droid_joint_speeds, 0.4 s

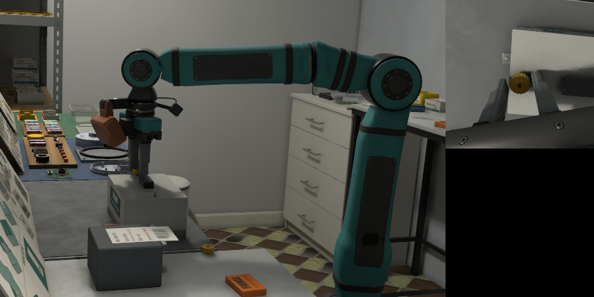R joints 9 -9 104 0 85 -34, 558 -78 106, 0 -1 -100, -42 91 -1, 33. Base. Camera 708 1407 465, -22 -95 -20, -98 21 6

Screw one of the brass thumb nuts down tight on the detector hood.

[0.00, 0.00, 0.00, 0.01, 0.01, -2.09, 0.70, 0.000, 0.000, 0.000]
